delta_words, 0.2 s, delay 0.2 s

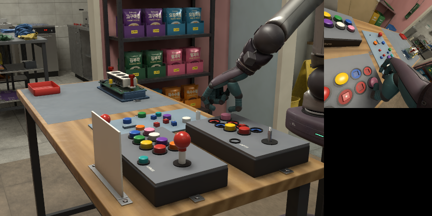R 165 301 998, 0 100 0, -91 0 41, 21, tips 17 21 106, 17 72 108, 6 44 74, -10 40 66, -22 39 60. Camera 363, 0 28 96, 100 1 0

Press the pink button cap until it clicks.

R left 11 down 15 away 4 open 1t500500500i500500500m500500499r500500499l500500500
